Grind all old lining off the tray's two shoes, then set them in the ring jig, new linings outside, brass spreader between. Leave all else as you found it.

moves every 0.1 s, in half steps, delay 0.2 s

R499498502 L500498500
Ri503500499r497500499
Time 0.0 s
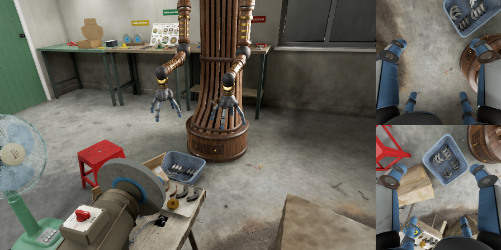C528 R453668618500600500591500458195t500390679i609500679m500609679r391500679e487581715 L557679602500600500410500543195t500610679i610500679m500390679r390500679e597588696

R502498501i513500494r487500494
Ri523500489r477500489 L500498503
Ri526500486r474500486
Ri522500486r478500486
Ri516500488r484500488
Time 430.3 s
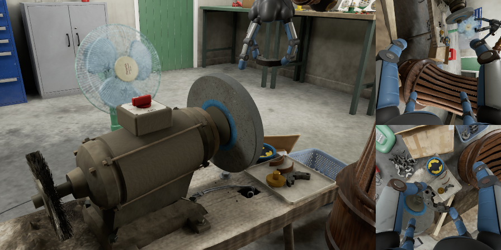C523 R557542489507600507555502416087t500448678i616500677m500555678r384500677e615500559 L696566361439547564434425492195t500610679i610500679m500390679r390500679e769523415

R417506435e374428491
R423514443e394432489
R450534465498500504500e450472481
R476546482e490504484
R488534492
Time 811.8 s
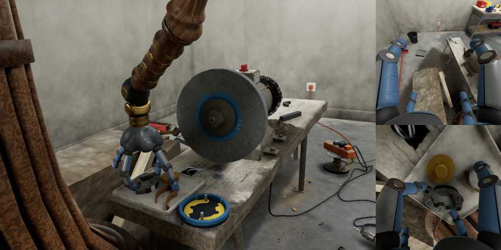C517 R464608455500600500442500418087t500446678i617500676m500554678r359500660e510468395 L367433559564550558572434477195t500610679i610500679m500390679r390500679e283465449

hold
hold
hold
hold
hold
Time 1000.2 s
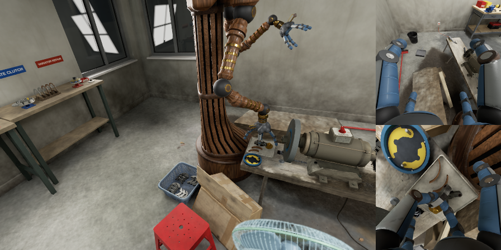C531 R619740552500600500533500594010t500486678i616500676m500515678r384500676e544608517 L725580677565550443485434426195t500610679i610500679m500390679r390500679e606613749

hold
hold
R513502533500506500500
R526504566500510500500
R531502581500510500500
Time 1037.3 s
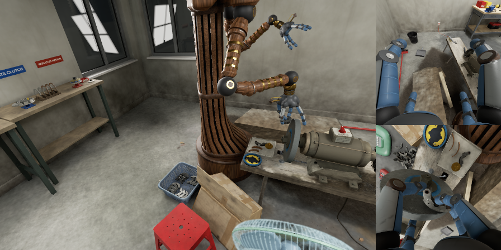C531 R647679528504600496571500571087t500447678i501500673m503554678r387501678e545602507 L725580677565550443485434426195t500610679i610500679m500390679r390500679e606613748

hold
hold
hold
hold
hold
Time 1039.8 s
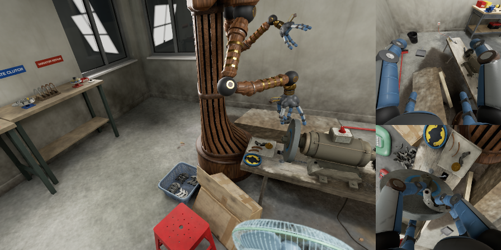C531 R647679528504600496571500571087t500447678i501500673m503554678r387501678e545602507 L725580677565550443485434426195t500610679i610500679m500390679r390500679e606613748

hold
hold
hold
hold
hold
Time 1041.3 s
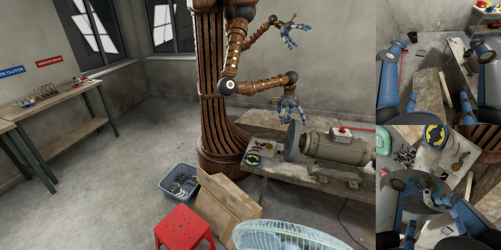C531 R647679528504600496571500571087t500447678i501500673m503554678r387501678e545602507 L725580677565550443485434426195t500610679i610500679m500390679r390500679e606613748

R507502500
R514502497
R514502497
R510500499
R507498500501500503500
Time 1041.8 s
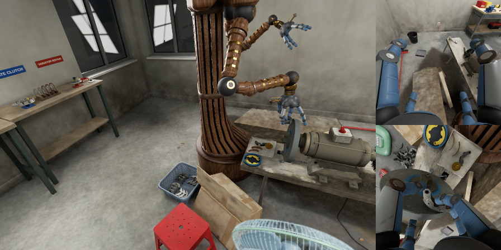C531 R649680527504600496571500571087t500447678i501500673m503554678r387501678e547603507 L725580677565550443485434426195t500610679i610500679m500390679r390500679e606613748

R506498501502500508500
R506498501503500511500
R506498501503500511500
hold
hold
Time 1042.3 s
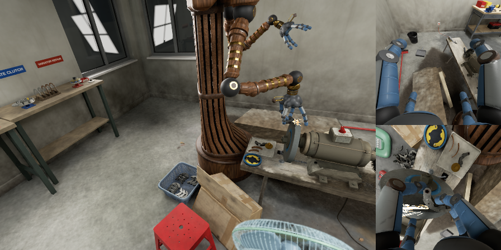C531 R650679527498600498570503571087t500446678i501500673m504553678r387501678e552605507 L725580677565550443485434426195t500610679i610500679m500390679r390500679e606613748

R502500501500500500500
R502500501i498497498
Ri501500500
hold
R499502502
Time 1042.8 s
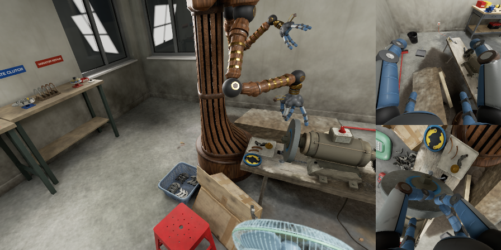C531 R650679527496600499570503571020t500474668i500498672m502514662r387501679e553605507 L725580677565550443485434426195t500610679i610500679m500390679r390500679e606613748

R492502505i500502500
R489500507
R491500507
hold
hold
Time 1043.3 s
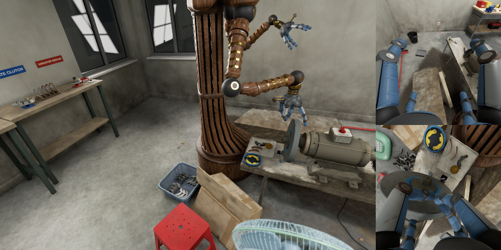C531 R648678528496600499570503571020t500474668i501499672m502514662r387501679e551604507 L725580677565550443485434426195t500610679i610500679m500390679r390500679e606613748

hold
hold
hold
hold
hold
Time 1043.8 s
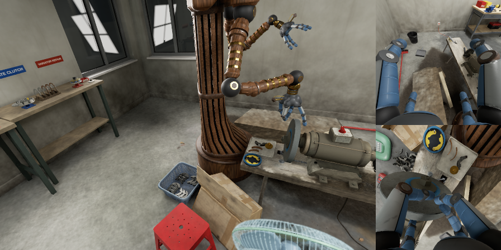C531 R648679528496600499570503571020t500474668i501499672m502514662r387501679e551604507 L725580677565550443485434426195t500610679i610500679m500390679r390500679e606613748

hold
hold
hold
hold
hold
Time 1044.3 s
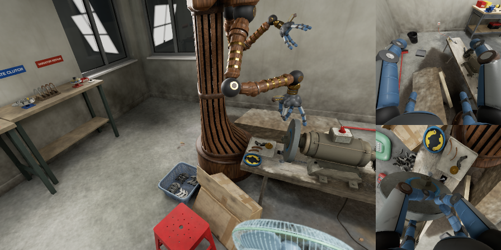C531 R648679528496600499570503571020t500474668i501499672m502514662r387501679e551604507 L725580677565550443485434426195t500610679i610500679m500390679r390500679e606613748

hold
hold
hold
hold
hold
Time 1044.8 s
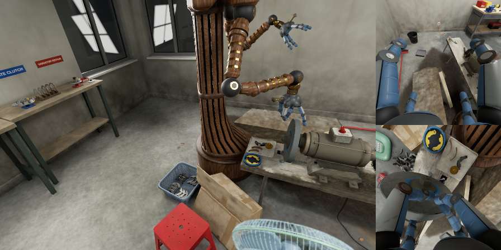C531 R648679528496600499570503571020t500474668i501499672m502514662r387501679e551604507 L725580677565550443485434426195t500610679i610500679m500390679r390500679e606613748

hold
hold
hold
hold
hold
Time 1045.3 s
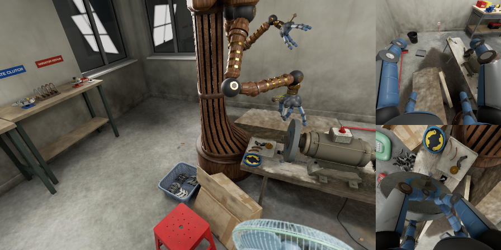C531 R648679528496600499570503571020t500474668i501499672m502514662r387501679e551604507 L725580677565550443485434426195t500610679i610500679m500390679r390500679e606613748

hold
hold
hold
hold
hold
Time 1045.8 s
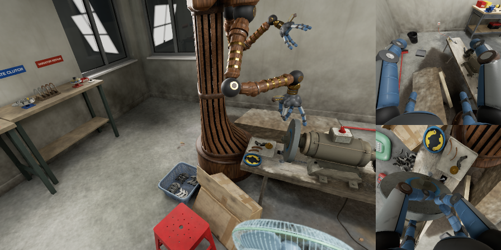C531 R648679528496600499570503571020t500474668i501499672m502514662r387501679e551604507 L725580677565550443485434426195t500610679i610500679m500390679r390500679e606613748

hold
hold
hold
hold
hold
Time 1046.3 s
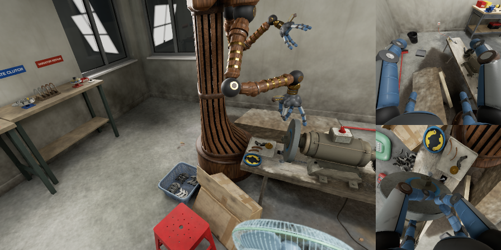C531 R648679528496600499570503571020t500474668i501499672m502514662r387501679e551604507 L725580677565550443485434426195t500610679i610500679m500390679r390500679e606613748

hold
hold
hold
hold
hold
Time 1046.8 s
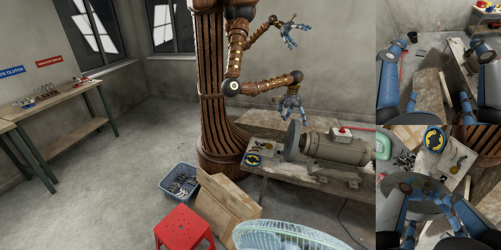C531 R648679528496600499570503571020t500474668i501499672m502514662r387501679e551604507 L725580677565550443485434426195t500610679i610500679m500390679r390500679e606613748

hold
hold
hold
hold
hold
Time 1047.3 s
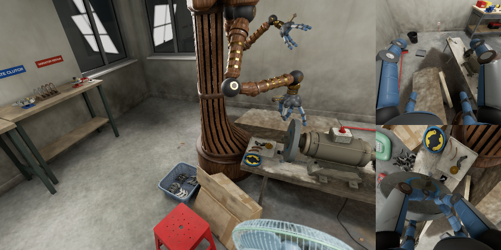C531 R648679528496600499570503571020t500474668i501499672m502514662r387501679e551604507 L725580677565550443485434426195t500610679i610500679m500390679r390500679e606613748

hold
hold
hold
hold
hold
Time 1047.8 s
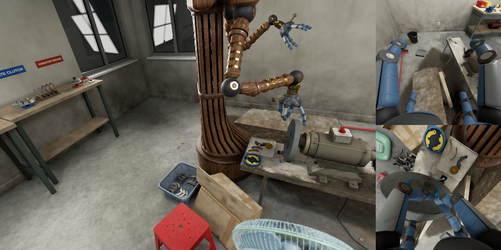C531 R648679528496600499570503571020t500474668i501499672m502514662r387501679e551604507 L725580677565550443485434426195t500610679i610500679m500390679r390500679e606613748

hold
hold
hold
hold
hold
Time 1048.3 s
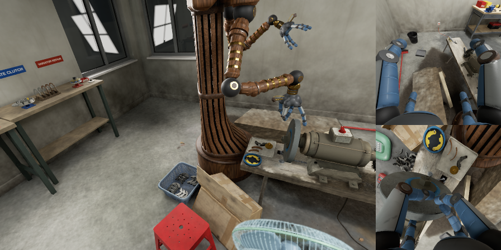C531 R648679528496600499570503571020t500474668i501499672m502514662r387501679e551604507 L725580677565550443485434426195t500610679i610500679m500390679r390500679e606613748

hold
hold
hold
hold
hold
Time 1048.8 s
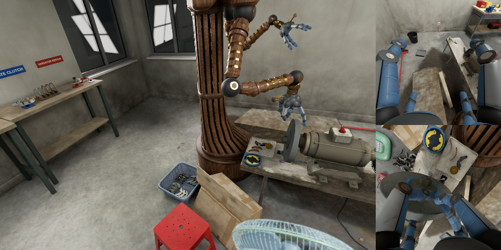C531 R648679528496600499570503571020t500474668i501499672m502514662r387501679e551604507 L725580677565550443485434426195t500610679i610500679m500390679r390500679e606613748

hold
hold
hold
hold
hold
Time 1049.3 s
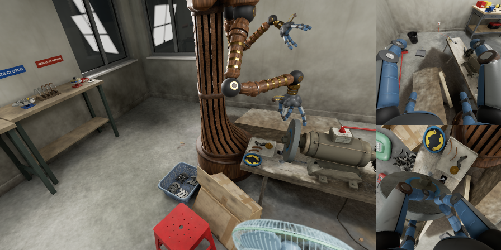C531 R648679528496600499570503571020t500474668i501499672m502514662r387501679e551604507 L725580677565550443485434426195t500610679i610500679m500390679r390500679e606613748

hold
hold
hold
hold
hold
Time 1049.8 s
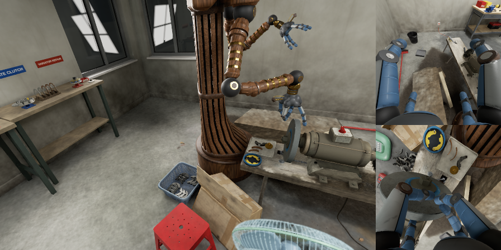C531 R648679528496600499570503571020t500474668i501499672m502514662r387501679e551604507 L725580677565550443485434426195t500610679i610500679m500390679r390500679e606613748

hold
hold
hold
hold
hold
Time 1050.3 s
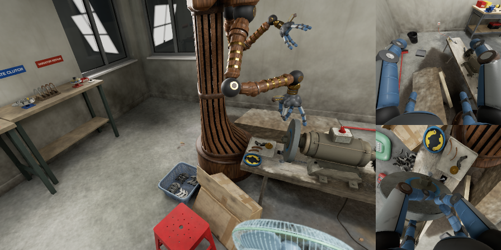C531 R648679528496600499570503571020t500474668i501499672m502514662r387501679e551604507 L725580677565550443485434426195t500610679i610500679m500390679r390500679e606613748

hold
hold
hold
hold
hold
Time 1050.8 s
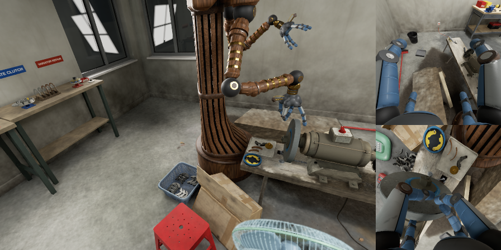C531 R648679528496600499570503571020t500474668i501499672m502514662r387501679e551604507 L725580677565550443485434426195t500610679i610500679m500390679r390500679e606613748

hold
hold
hold
hold
hold
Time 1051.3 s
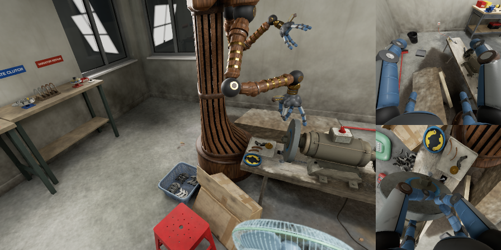C531 R648679528496600499570503571020t500474668i501499672m502514662r387501679e551604507 L725580677565550443485434426195t500610679i610500679m500390679r390500679e606613748

hold
hold
hold
hold
hold
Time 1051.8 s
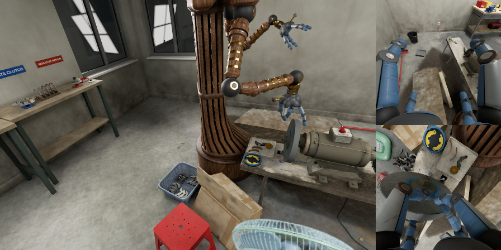C531 R648679528496600499570503571020t500474668i501499672m502514662r387501679e551604507 L725580677565550443485434426195t500610679i610500679m500390679r390500679e606613748

hold
hold
hold
hold
hold
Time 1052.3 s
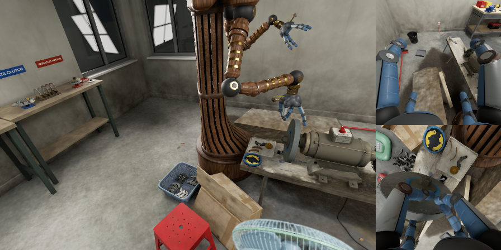C531 R648679528496600499570503571020t500474668i501499672m502514662r387501679e551604507 L725580677565550443485434426195t500610679i610500679m500390679r390500679e606613748

hold
hold
hold
hold
hold
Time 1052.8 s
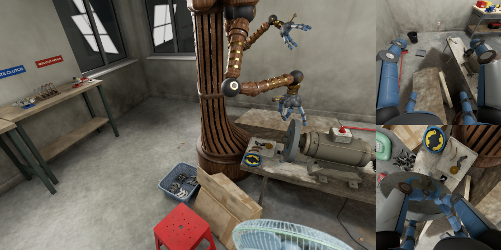C531 R648679528496600499570503571020t500474668i501499672m502514662r387501679e551604507 L725580677565550443485434426195t500610679i610500679m500390679r390500679e606613748

hold
hold
hold
hold
hold
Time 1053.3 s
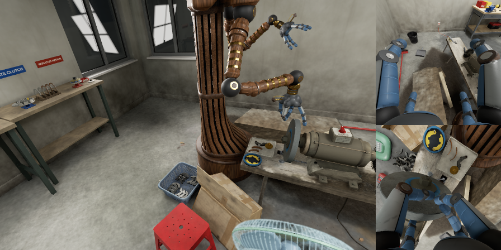C531 R648679528496600499570503571020t500474668i501499672m502514662r387501679e551604507 L725580677565550443485434426195t500610679i610500679m500390679r390500679e606613748

hold
hold
hold
R501472503
R498444503
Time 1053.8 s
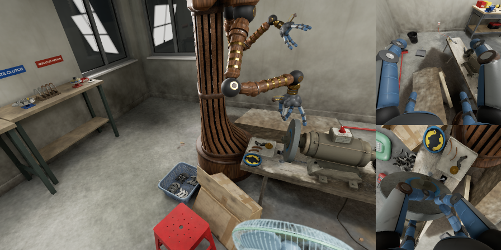C531 R648679528496600499570503571020t500474668i501499672m502514662r387501679e551604507 L725580677565550443485434426195t500610679i610500679m500390679r390500679e606613748

R496434502
R497432501500502500500
R495422497500512500500e492478474
R491412495500524500500e495452446
R489402491501536498500e491448445
